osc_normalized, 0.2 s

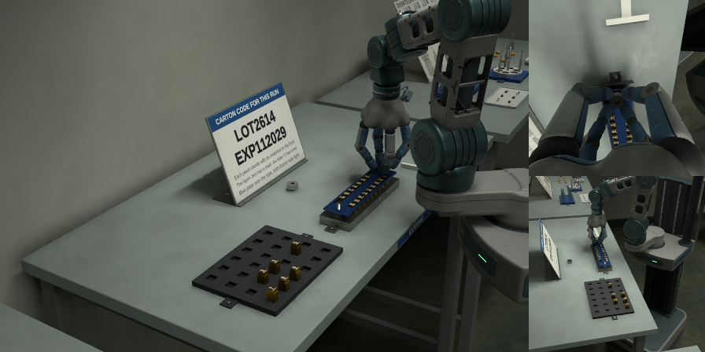R 291 -224 961, 0 0 -100, 2 100 0, 25, tips 0 -22 158, 22 0 158, 0 22 158, -21 0 158. Base. Camera 706 1186 1604, -9 -90 -42, -99 11 -3

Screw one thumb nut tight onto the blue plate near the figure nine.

[0.003, -0.003, -0.004, -0.001, 0.000, -0.588, 0.93, 0.000, 0.115, -0.069, -0.180, 0.000, -0.111, 0.000, -0.174, -0.107, 0.179, 0.000, -0.109, 0.000, 0.000, 0.000]
